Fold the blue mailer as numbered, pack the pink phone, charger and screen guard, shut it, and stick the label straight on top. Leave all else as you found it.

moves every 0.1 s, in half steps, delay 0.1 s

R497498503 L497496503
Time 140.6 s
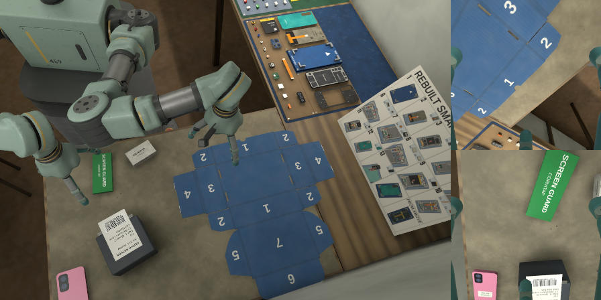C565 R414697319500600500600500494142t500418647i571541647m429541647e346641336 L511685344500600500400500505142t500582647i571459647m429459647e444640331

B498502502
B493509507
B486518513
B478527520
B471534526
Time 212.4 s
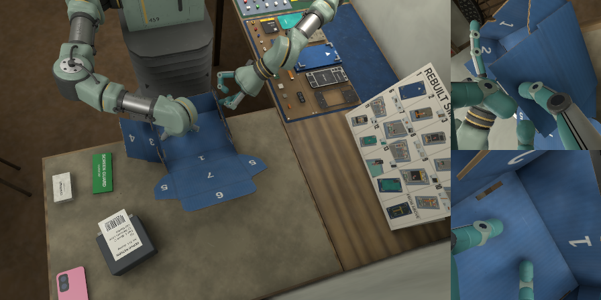C565 R477724374489592538568479570100t500463644i584548639m465521644e416663373 L512698381433571479567571522009t500499647i516491608m484491608e590649452

L518496510
L549494523
L576500534t500501500
L593512542
L603526546
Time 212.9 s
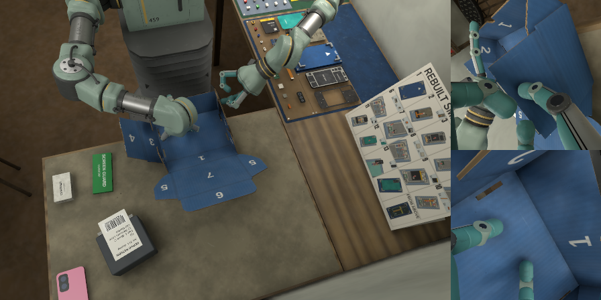C565 R477724374489592538568479570100t500463644i584548639m465521644e416663373 L517698383432571479567571521010t500498646i516491608m484491608e592650456

L603536546
L598534542
L585526539501500498500
L558514539504498495500e512506544
L525506545508496491500
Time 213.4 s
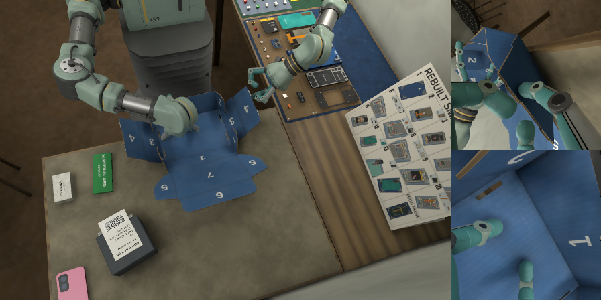C565 R477724374489592538568479570100t500463644i584548639m465521644e416663373 L539705392432570478567571522009t500500646i516491608m484491608e600658472

L488500563513492485500
L463498584518490482500
L447496599522486477500
L444494599524486475500
L459494570516490482500
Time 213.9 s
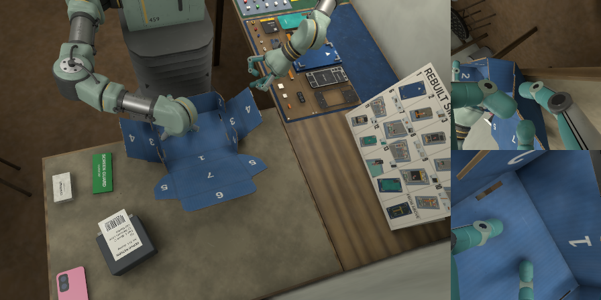C565 R477724374489592538568479570100t500463644i584548639m465521644e416663373 L539706408442579482572561533009t500500646i516491608m484491608e601656482

L480496536508496491500
L494498510
hold
hold
hold
hold
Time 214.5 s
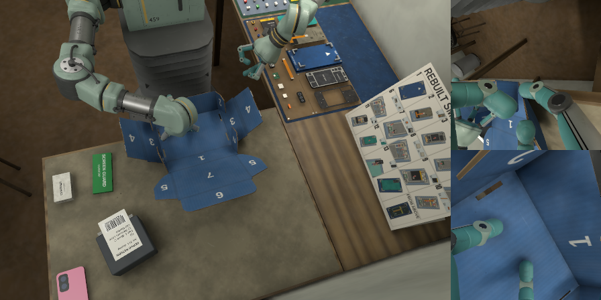C565 R477724374489592538568479570100t500463644i584548639m465521644e416663373 L534706417449585486575552540009t500500646i516491608m484491608e601654485

hold
Le502518494
Le505532494
L497498500e505542488
Le505538491
Le505540491
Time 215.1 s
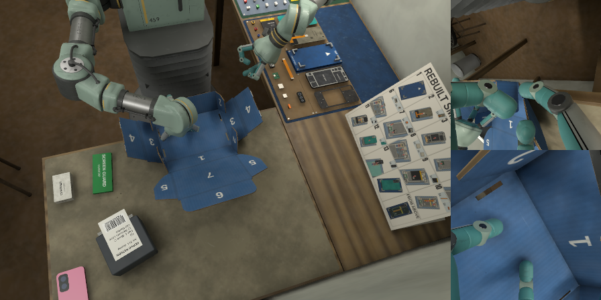C565 R477724374489592538568479570100t500463644i584548639m465521644e416663373 L534706417449585486575552540009t500500646i516491608m484491608e602658484

Le502536488
Le502538488
Le500536487
Le500540487
Le500540487
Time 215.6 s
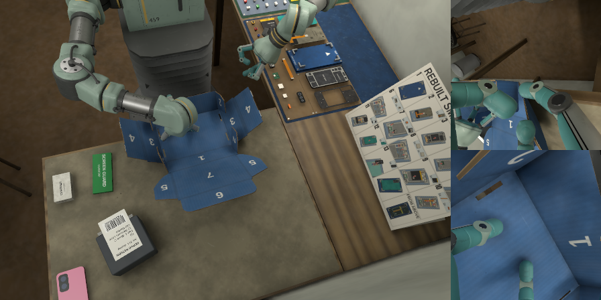C565 R477724374489592538568479570100t500463644i584548639m465521644e416663373 L534706417449585486576552540009t500500646i516491608m484491608e603666482

Le500540487
Re508508499 Le499540486
Le497540482
Le494540482
Le494546482
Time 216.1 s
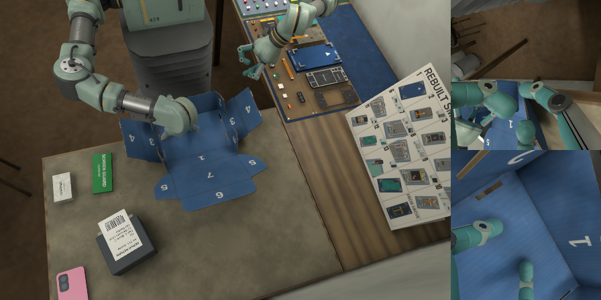C565 R477724374489592538568479570100t500463644i584548639m465521644e416663373 L534706417449585486576552540009t500500646i516491608m484491608e602676480

Le493552481
Le491550479
Le490550478
Le488552477
Le483554470
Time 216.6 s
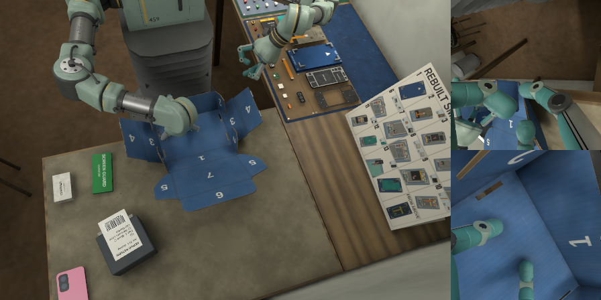C565 R477724374489592538568479570100t500463644i584548639m465521644e416663373 L534706417449585486575552540009t500500646i516491608m484491608e600687476

Le484554473
Le481552470
L479504500504496498500e478544461
L455510501510488495500e474534444
L425518502516480490500
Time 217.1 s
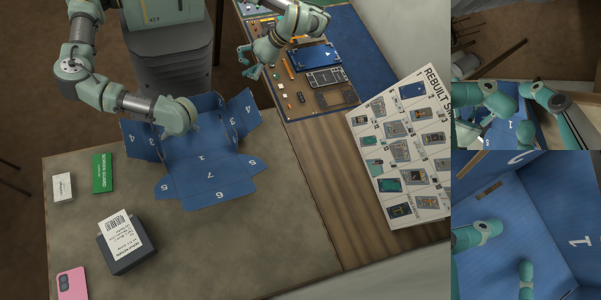C565 R477724374489592538568480570100t500463644i584548639m465521644e416663373 L532706417449585486575552541009t500500646i516491608m484491608e597696470

L403524499520474488500
L390530496520470488500
L387532490518466492500
L392534479507464495500e420540400
L398534465497462500500
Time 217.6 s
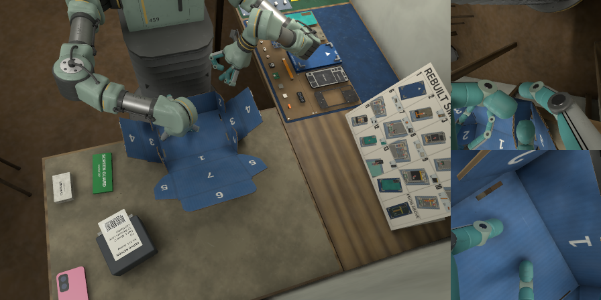C565 R477724374489592538568479570100t500463644i584548639m465521644e416663373 L511713416459590488567539563009t500500646i516491608m484491608e586702449

L410534460490464502500e423552437
L424528459488468505500e425554452
L447518455489478504500e441544465
L470504446e460522473
L493486441
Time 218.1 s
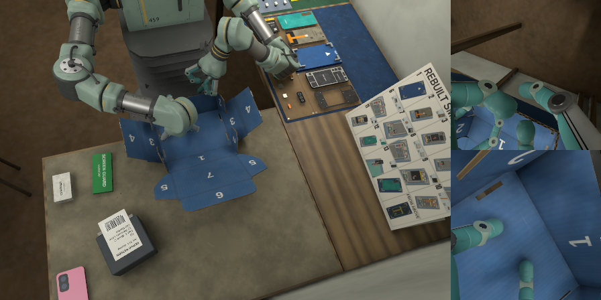C565 R477724374489592538568479570100t500463644i584548639m465521644e417663373 L495720406462588473550544574009t500500646i516491608m484491608e569712434

L503472442
L504468446
L510472451
L510482469
hold
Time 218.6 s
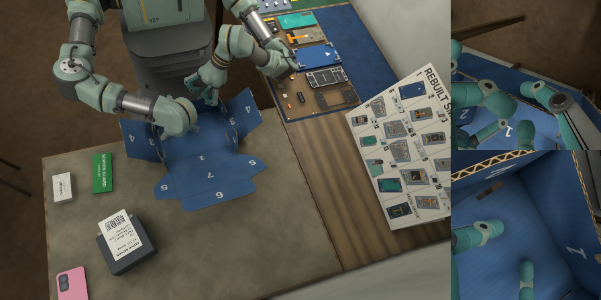C565 R477724373489592538568479570099t500464644i584548639m466521644e416663373 L496715394462588473550544574010t500501647i516491608m484491608e567709430

L501494496
hold
Lt500497499
hold
Rt500489503i489494506m494503502
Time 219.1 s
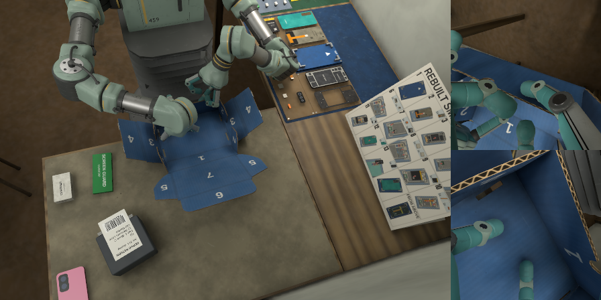C565 R477724374489592538568479570099t500464644i584548639m465521644e416663373 L496714393462588473550545574010t500502648i516491608m484491608e567708430

Ri478488508 Lt500496498
R495512503i478488507
Ri483491503 Lt500496498
Ri488493501
Ri489494500 Lt500496498
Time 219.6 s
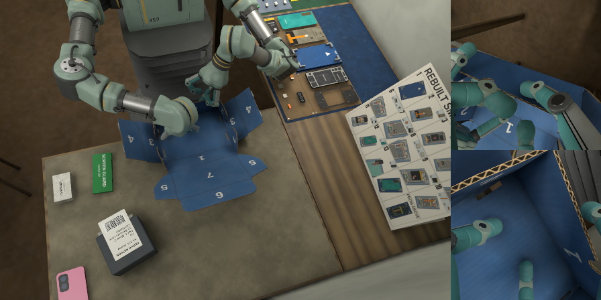C565 R477724374488592538568480570083t500463645i561535646m465521645e417663373 L496714393462588472550545574009t500501647i516491608m484491608e567708430

Ri489494500 Lt500496497
Ri490494500
Ri490494500
Rt500492502i499499500m496502502
Rt500495501i496497500m501499501
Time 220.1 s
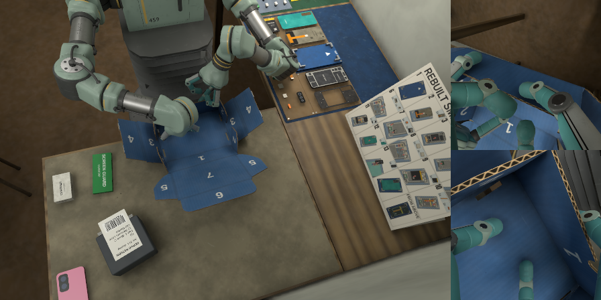C565 R477724374488592537568480570071t500463645i546527647m465521645e417663373 L496714393462588472550545574009t500500646i516491608m484491608e567708430

Rt500504501i496497500m506496501
Rt500495501i497498500m499500501 Lt500497499
R495514503t500501501i499500500m503497501
Rt500501501
R496516505t500500501i501500500m500498501 Lt500498499
Lt500499499
Ri501500500
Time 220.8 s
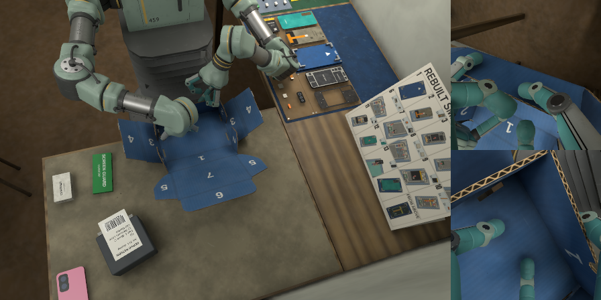C565 R476724373488592537569481570066t500465645i545527646m470520645e417663373 L496714393462588472550545574010t500499646i516491608m484491608e567708430

Rm498499501 Lt500499500
Ri501500500 Lt500499500
Rt500498502
Lt500500499
hold
L498492514501502498500
L501486533501504498500t500500501
L510476543502512494500t500500501
L524470539503522490500t500501501
L533466526505530485500
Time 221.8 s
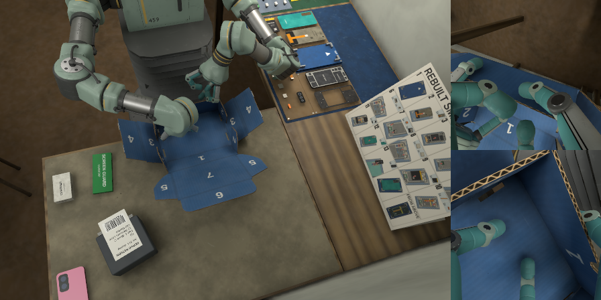C565 R476724373487592537569481570067t500466645i547527646m470520645e417663373 L497712397462589474552544573009t500499647i516491608m484491608e568706430

L538466517506536484500
L537466506504536483500
L538466496504536483500
L534466482504534480500
L532466472504534477500
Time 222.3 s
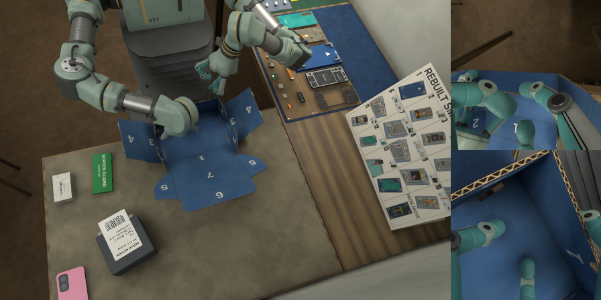C565 R476724373487592537569482570067t500466645i547527646m470520645e417663373 L505705400468594486574534558009t500500647i516491608m484491608e575693430

L528466464502532476500
L528468458502532476500
L525468455502532476500
L525468455504532477500
L519474466501524483500
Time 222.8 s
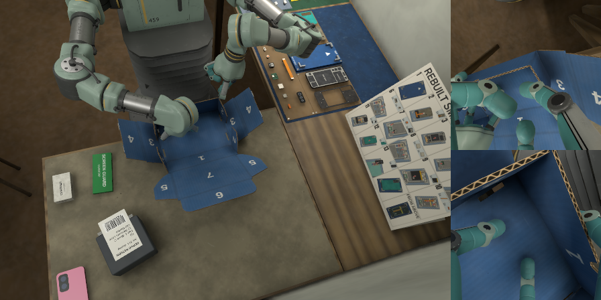C565 R476724373487592537569482570067t500466645i547527646m470520645e417663373 L513699393483598495591518538009t500500647i516491608m484491608e575674427

L510484482501514490500
hold
hold
hold
Lt500502501i500500502m499500502
Lt500516505i505497515m495497515
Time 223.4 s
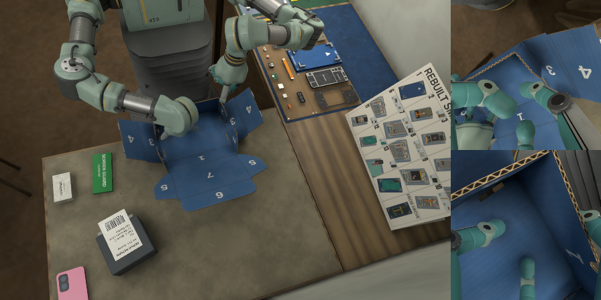C565 R476724373487592537569482570067t500466645i547527646m470520645e417663373 L515695388490599497596510527009t500500647i516491608m484491608e573666426

L500498500t500544508i522487534m478487534
Lt500565504i544475537m456475537
Lt500561497i546473524m454473524
Li533481508
Lt500522493i518489499m482489499
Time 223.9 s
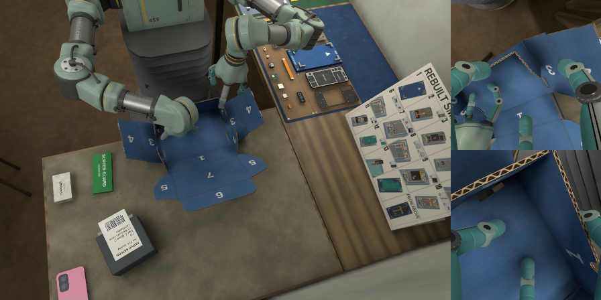C565 R476724373487592537569482570067t500466645i547527646m470520645e417663373 L515695388490599497596510527105t500560654i553470648m447470648e573666426

hold
hold
Lt500499498i508495496m500501499
Lt500489503i515492491m512507504
Lt500477506i515492491m516509505
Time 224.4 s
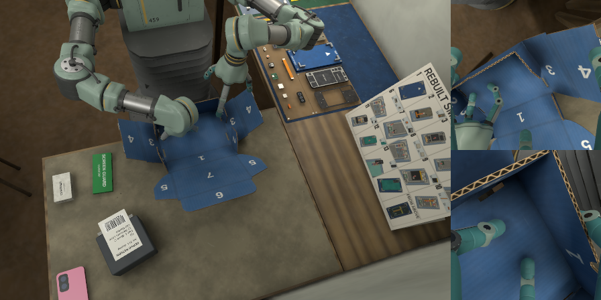C565 R476724373487592537569482570067t500466645i547527646m470520645e417663373 L515695388490599497596510527142t500581647i572458646m429459647e573666426

Lt500477505i514492490m516509504
Lt500477504i512493490m515509503
Lt500482502i510494491m512507502
Lt500485500i507496493m510506500
Lm507504499
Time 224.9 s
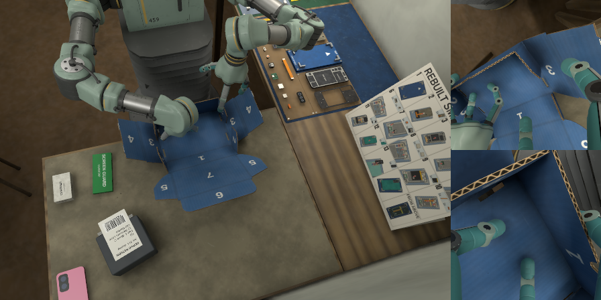C565 R476724373487592537569482570067t500466645i547527646m470520645e417663373 L515695388490599497596510527127t500551653i592447633m450471652e573666426

Lt500493499m505503499
Lt500493498m505503498
Lt500493498m506503498
Lt500494498m505503498
Lt500494498m506503498
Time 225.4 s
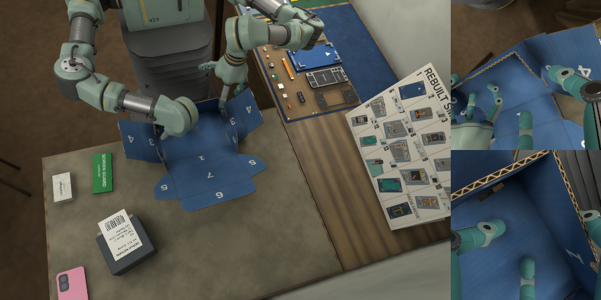C565 R476724373487592537569482570067t500466645i547527646m470520645e417663373 L515695388490599497596510527112t500536651i595445629m460477650e573666426

L500498497t500494497m505503498
L506500474504506498500t500495497m505503498
L516502445507514495500t500495497m504503498
L522502419510522495500
L528504406511524493500
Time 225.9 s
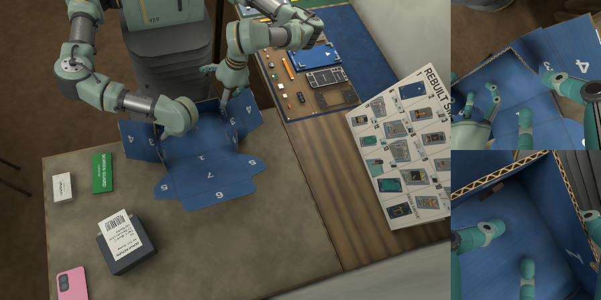C565 R476724373487592537569482570067t500466645i547527646m470520645e417663373 L517696383491600500597508523100t500527647i596445629m468482647e570662424

L531506403511526493500
L528512408511524493500
L521526426507518495500
L516542445504510495500
L510552467
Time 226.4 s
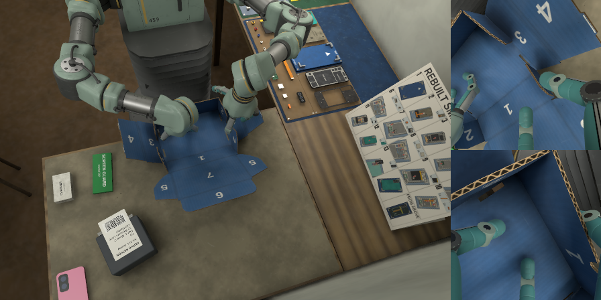C565 R476724373487592537569481570067t500466645i547527646m470520645e417663373 L523698364496599510600504507099t500526646i596445629m469482647e560656418

L506554484
L502546494
L500536500
L499522502
hold
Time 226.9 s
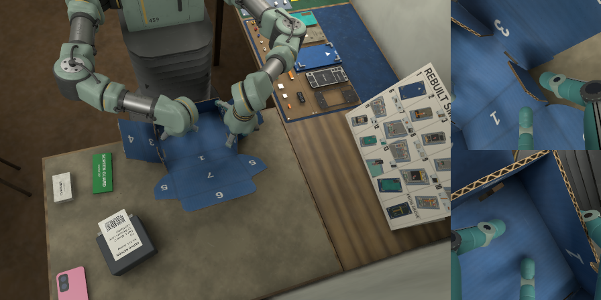C565 R476724373487592537569482570067t500466645i547527646m470520645e417663373 L524709360497599510600502505099t500526646i596445629m469482647e558662415

hold
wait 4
L502500501
hold
hold
hold
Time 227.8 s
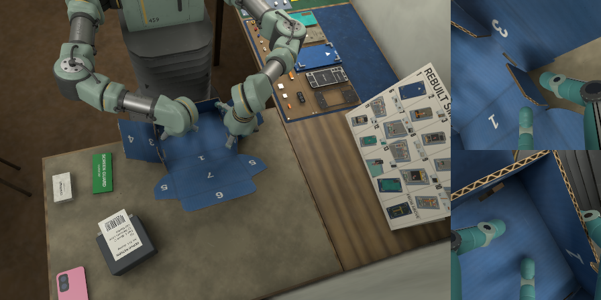C565 R476724373487592537569481570067t500466645i547527646m470520645e417663373 L525711360497599510600502505099t500526646i596445629m469482647e558663416

L499498502t500491500m508505500
Lt500487499m506503502
Lt500487499m510505500
Lt500485497m511506498
Lt500485495m512507497
Lt500486495m511507497
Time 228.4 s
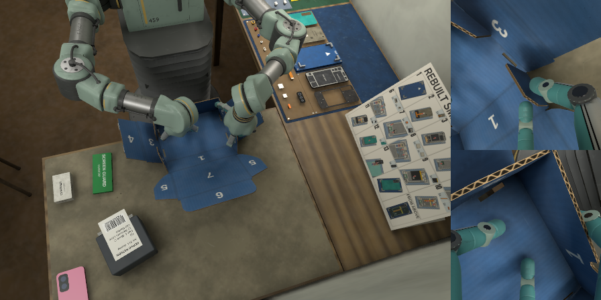C565 R476724373487592537569481570067t500466645i547527646m470520645e417663373 L525711360497599510600502505082t500512645i596445629m478487647e558663416

Lm511506497
Lt500491496m511507496
Lt500489495m510508495
Lt500488494
Lt500487493
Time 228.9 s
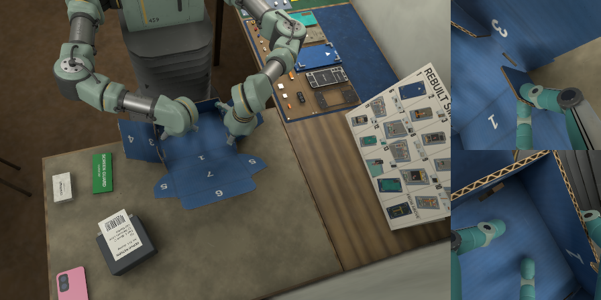C565 R476724373487592537569481570067t500466645i547527646m470520645e417663373 L525711360497599510600502505069t500500643i596445629m486489646e558663416

hold
Lt500490492
hold
R499498502500500500500
hold
